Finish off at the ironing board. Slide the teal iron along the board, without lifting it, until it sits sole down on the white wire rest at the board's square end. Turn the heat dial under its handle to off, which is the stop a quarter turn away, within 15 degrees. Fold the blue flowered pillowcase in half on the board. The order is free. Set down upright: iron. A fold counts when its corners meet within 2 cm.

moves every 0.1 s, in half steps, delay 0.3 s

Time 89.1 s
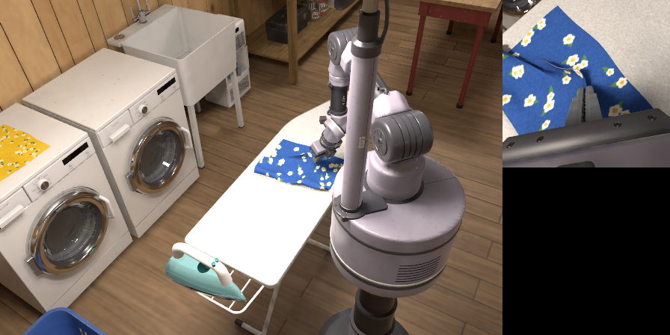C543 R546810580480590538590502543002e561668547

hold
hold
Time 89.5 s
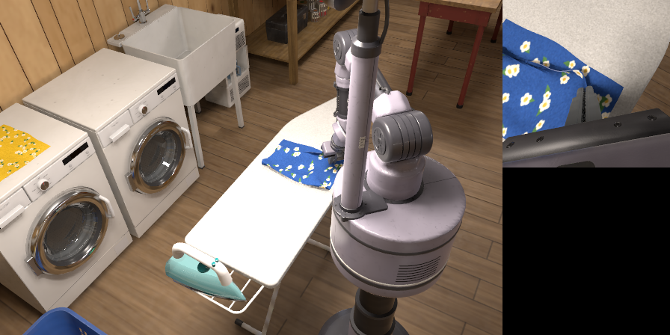C543 R558811579492590542598500519002e565669548

hold
R498500504500500500540
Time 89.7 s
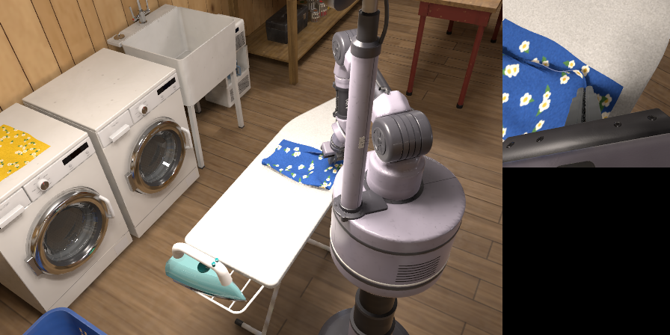C543 R558811579492591542598500519002e564670548

R500500506500500500540
R520502508500500500540
R540502510500500500540
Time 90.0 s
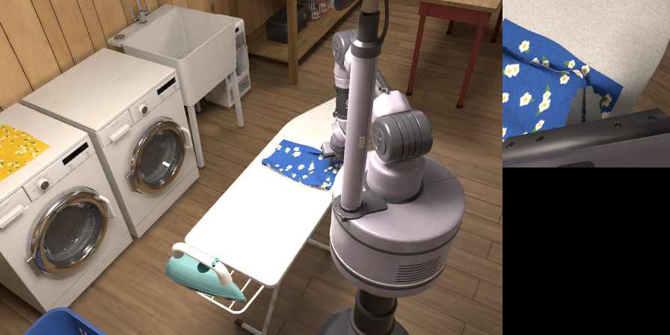C543 R558811579492591542598500519002e564670548

R552502511500500500540
R556500511500500500540
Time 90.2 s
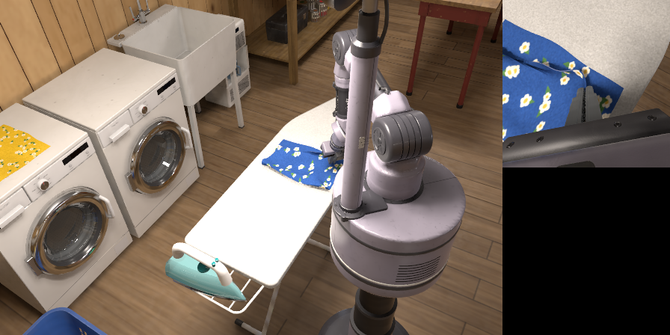C543 R559811580492591542598500519002e564670548

R554498509500500500537
R550496510
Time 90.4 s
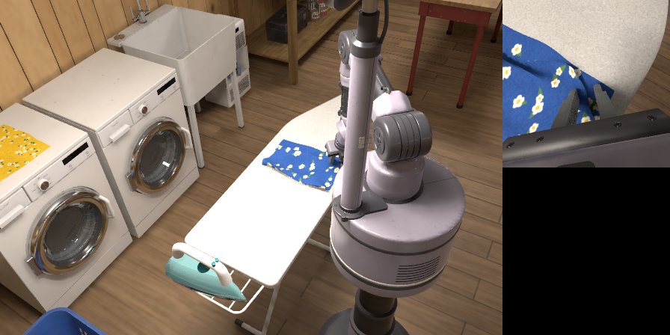C543 R564811581492591542598500519040e568670549

R540486510
R530472506
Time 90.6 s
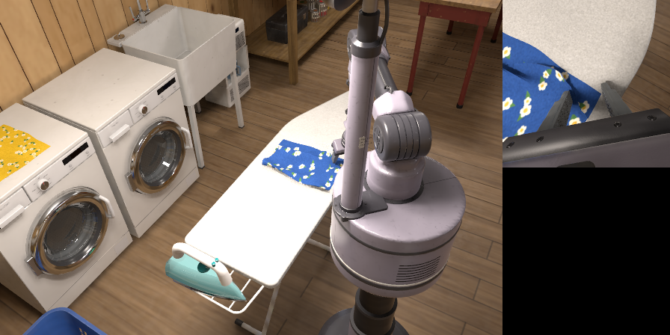C543 R570811582492591542598500519065e574670550

R518456502
R510446502
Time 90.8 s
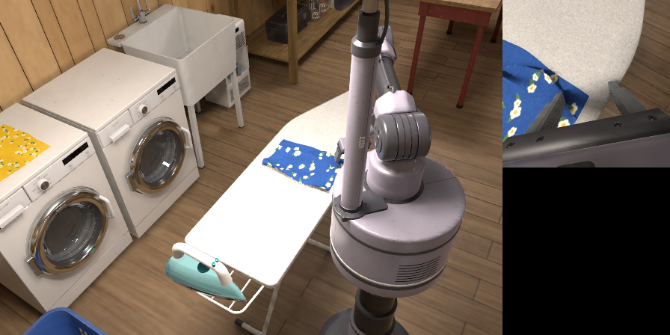C543 R575811583492591542598500519079e580670550

R504462502
hold
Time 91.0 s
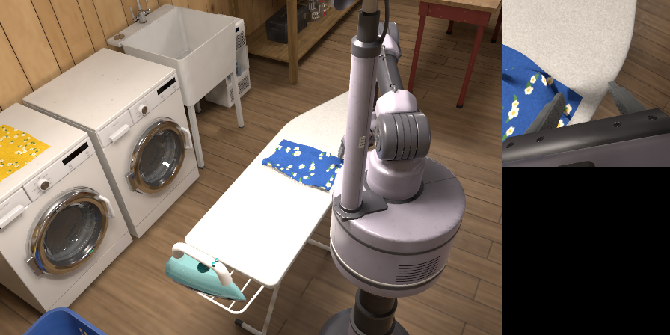C543 R578807584492590542598500519079e583667550

hold
hold
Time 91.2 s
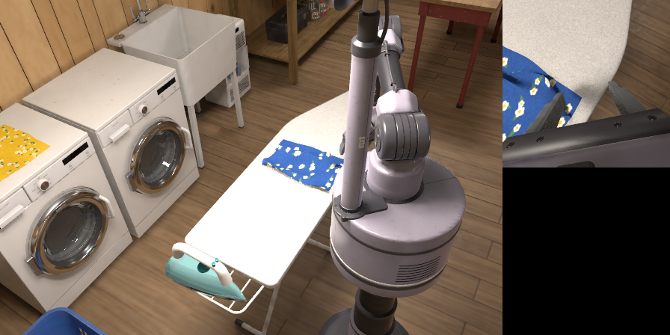C543 R579801584492590542598500519079e584661548

hold
hold
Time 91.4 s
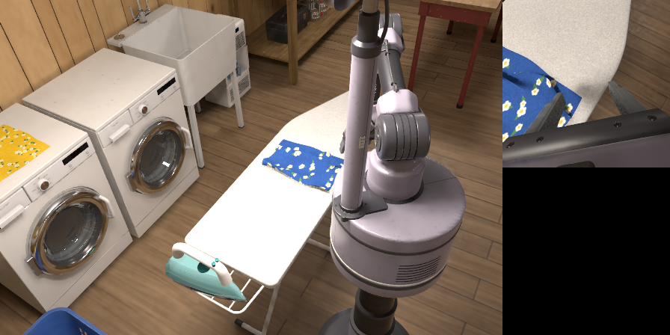C543 R579800584492591542598500519079e584659547

hold
hold
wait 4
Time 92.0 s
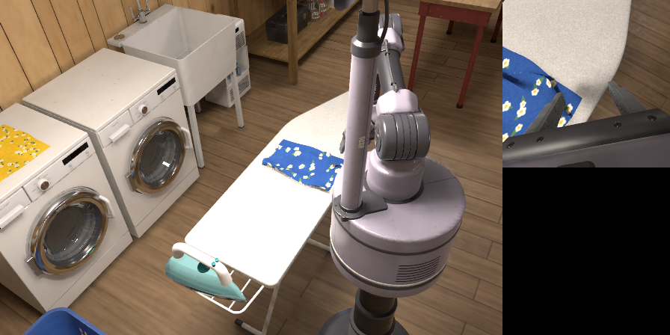C543 R579800584492591542598500519079e584659547

hold
R468502514500506500460
R436504529500510500460
R424506535500512498460
R426508535500512500500
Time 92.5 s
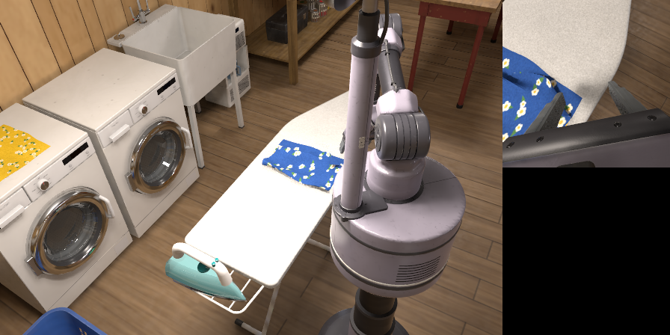C543 R578800584492591542598500518079e584659547

R428506533500512500460
R426504533500512500460
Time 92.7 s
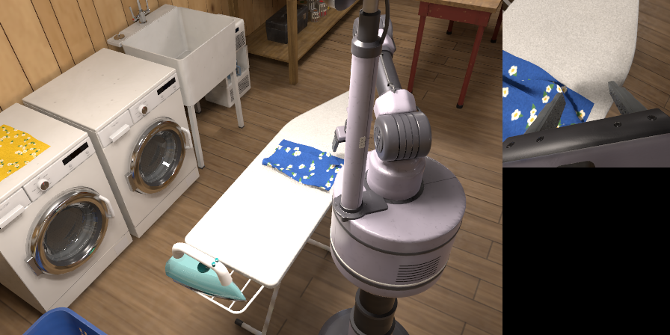C543 R570801588494591542599500514076e577660548

R424506535500512500460
R426506535500512500500
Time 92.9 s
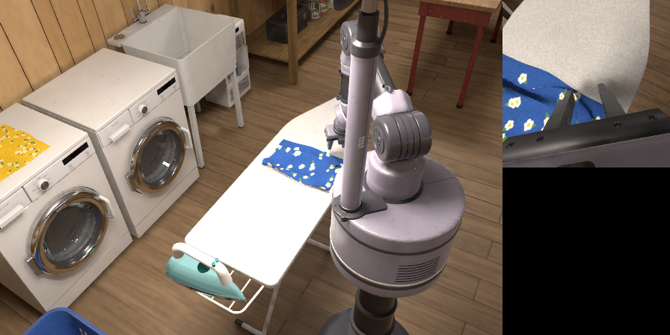C543 R564802591496591542599500510044e569662547

R428506533502512502500
R428512527502512502500
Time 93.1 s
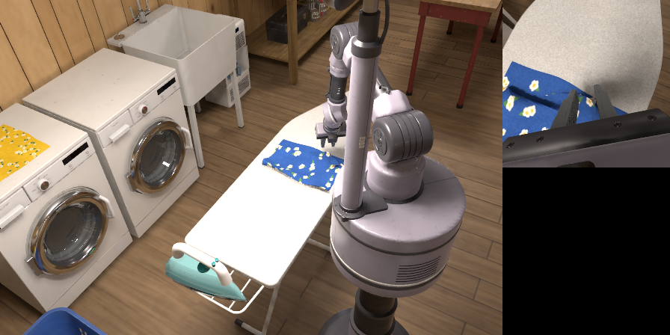C543 R556802595498591542600499505030e562663546

R440524511
R456534492500502500500
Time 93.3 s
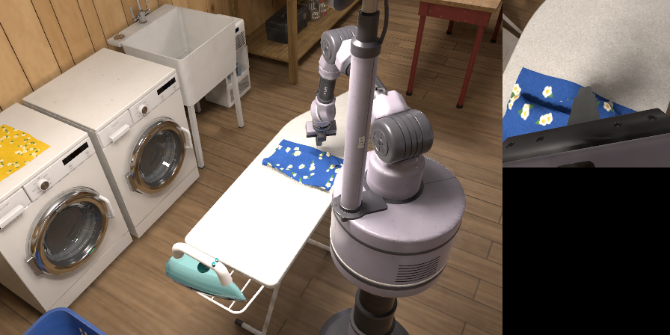C543 R546803600501591542600499499000e556666545

R474532484
R482524480
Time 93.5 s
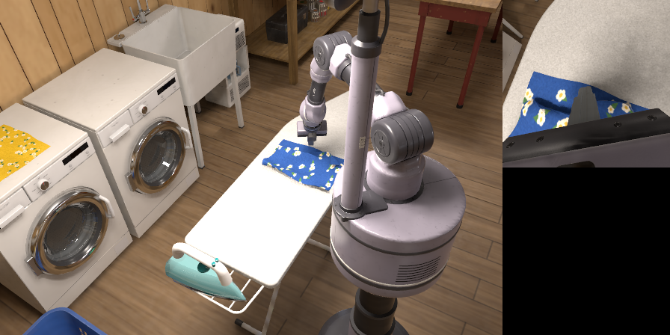C543 R538805602502591542600500495000e550669544

R490518486
R496512496
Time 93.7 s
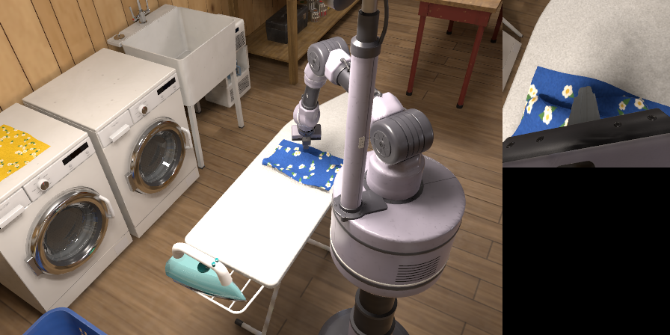C543 R535808601503591542600499495000e547673543

R500506502
R504502506
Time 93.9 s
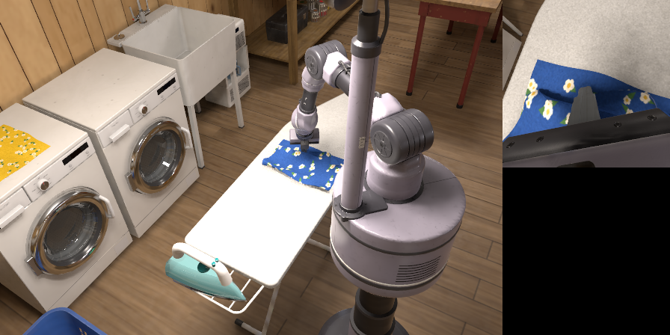C543 R533811599502591542600500495000e545676543

R508502516
R512500526
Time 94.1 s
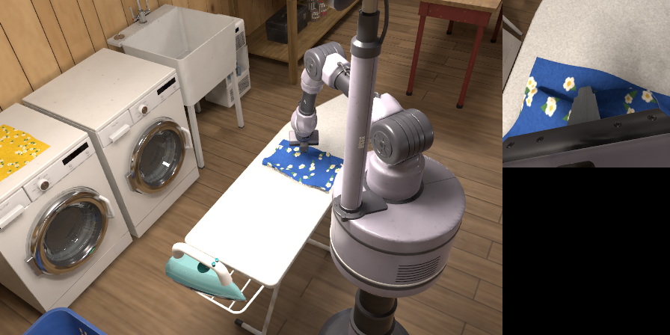C543 R532813598502591542600500495000e544677543

R516502532
R516502534
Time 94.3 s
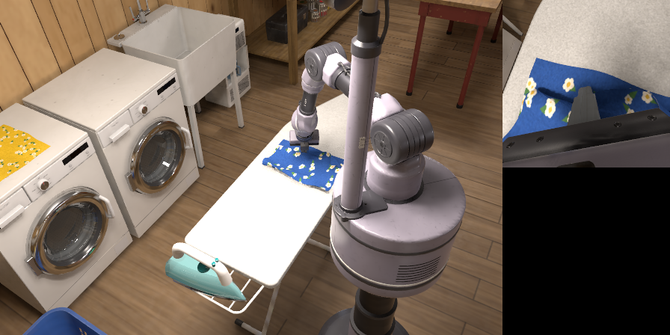C543 R533813599502591542600500495000e544677543

R512500530
R510502524
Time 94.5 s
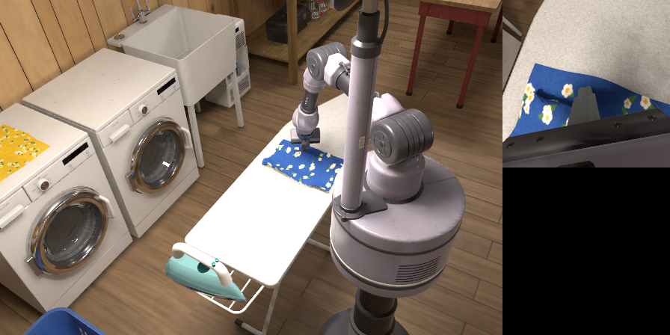C543 R534812602502591542600500495000e546678544

hold
R502500504
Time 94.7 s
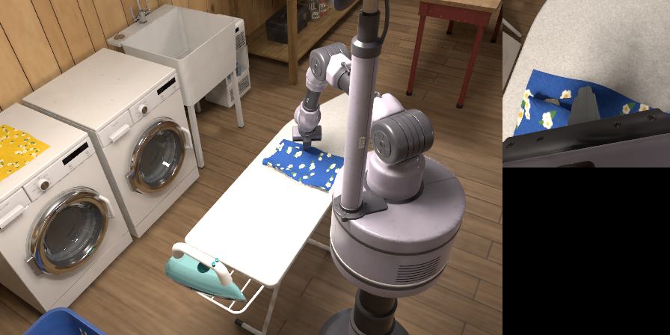C543 R536812605502591542600500495000e548679545

hold
R500502502
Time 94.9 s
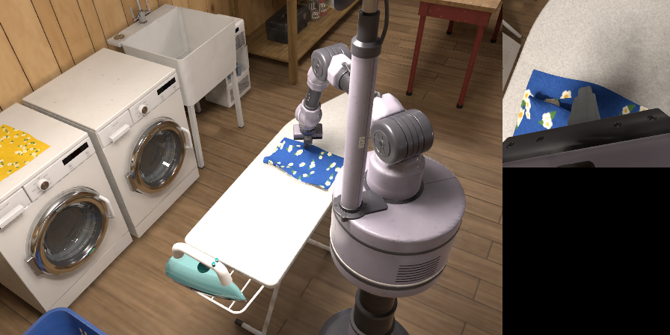C543 R537812607502591542600500495000e549679545

hold
hold
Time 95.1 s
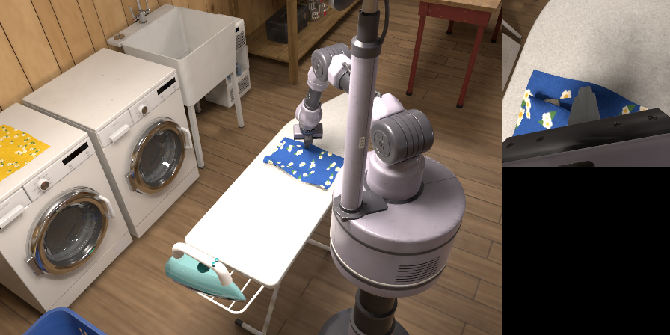C543 R537812607502591542600500495000e549679545

R496492504500504500500
R490482508500508500500
R470484514500512500500
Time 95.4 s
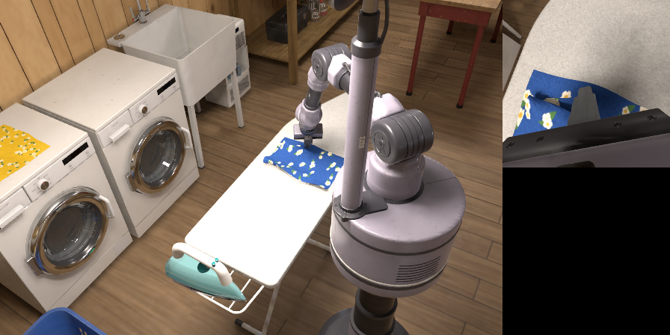C543 R537812607502591542600500495000e549680545

R448490521500516500500
R444502511500514500500
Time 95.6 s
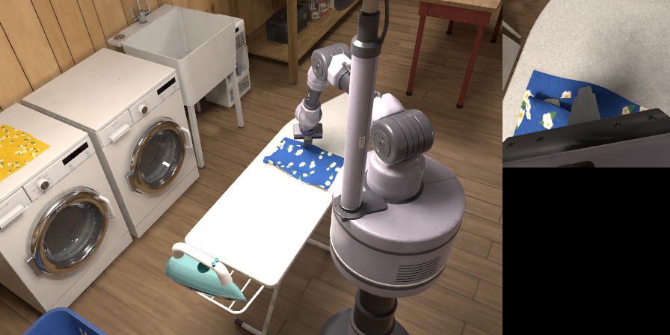C543 R537812608503591542600500494000e549679545

R450510496500512500500
R466510490
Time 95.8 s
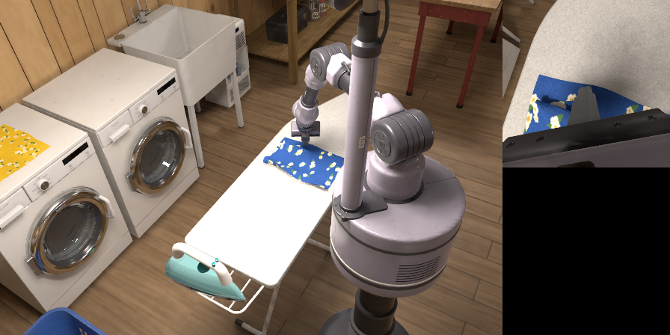C543 R535810609504591542600500491000e547679544

R482506490
R494508494
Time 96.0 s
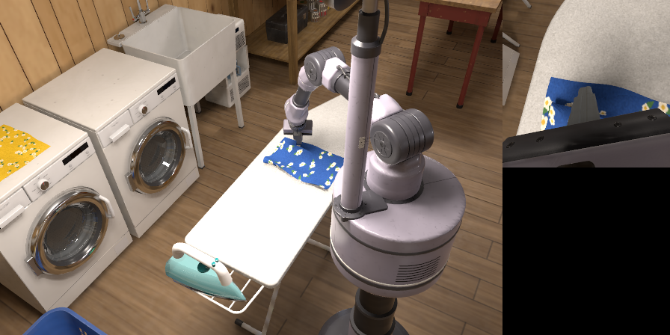C543 R528810611507591542599500484000e543682543

R498510496
R500506500
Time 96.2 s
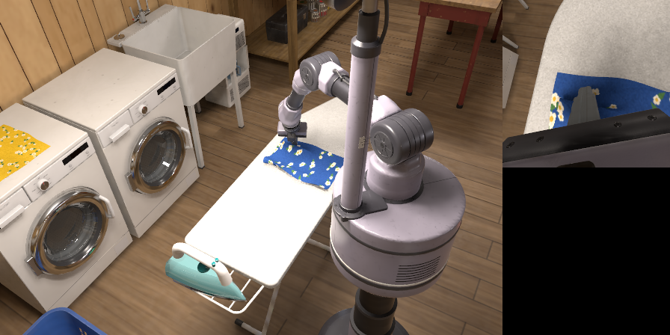C543 R524811610508591541598500481000e540684541

R500502504
R506500514
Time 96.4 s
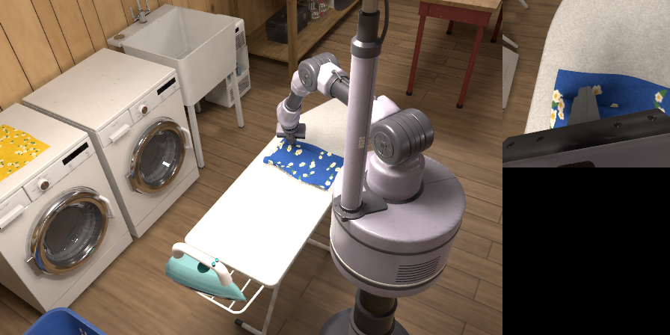C543 R523811609508591542598500481000e540685541

R510500524
R514502530
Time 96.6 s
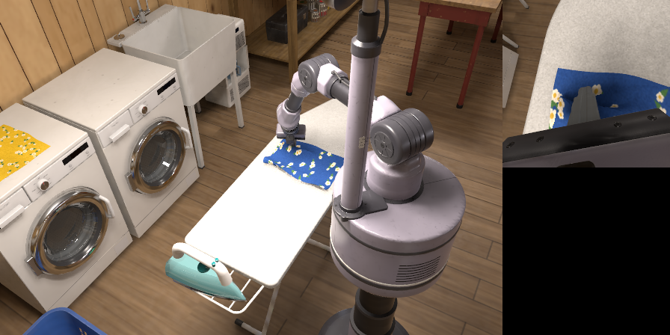C543 R523812609508591542598500481000e540685541

R514500532
R512500528
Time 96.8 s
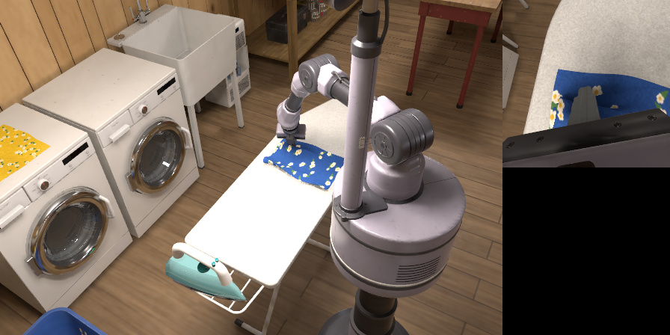C543 R523812610508591542598500481000e540686541

R508500524
R504500514
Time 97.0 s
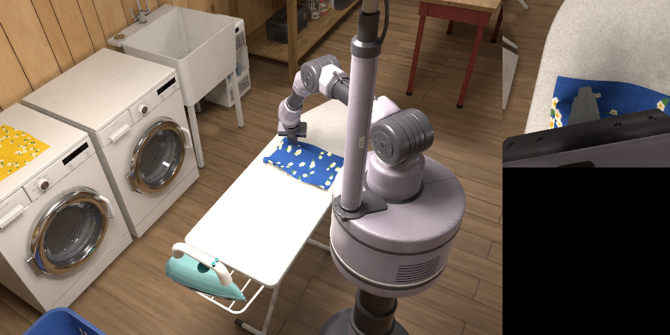C543 R525812613508591541598500481000e542687542

R502502504
hold
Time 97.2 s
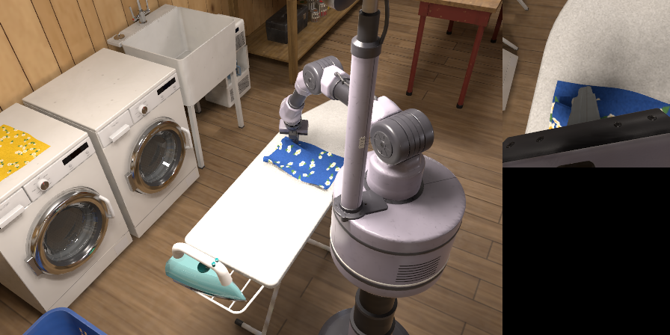C543 R526812616508591541598500481000e543689543

hold
R500484502
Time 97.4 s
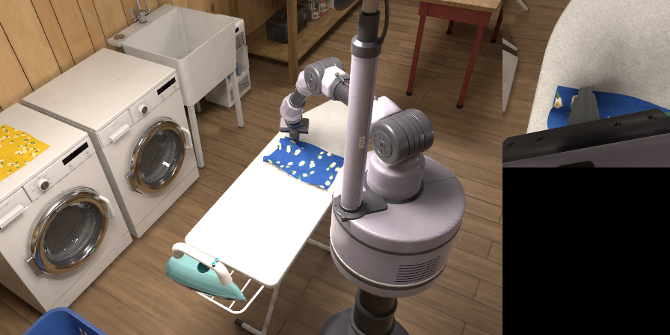C543 R527812618508591541598500481000e544690543

R498468502
R486456486
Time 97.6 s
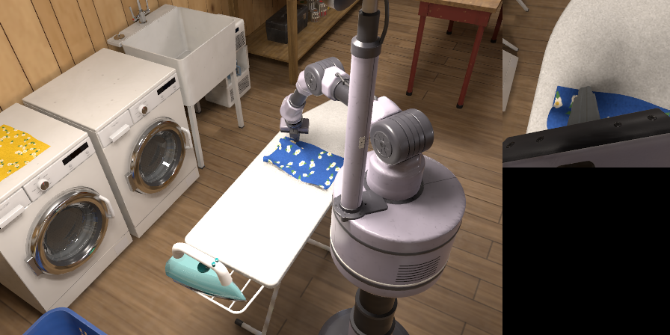C543 R527812618508591541598500481000e544690543

R470456466
R451470444
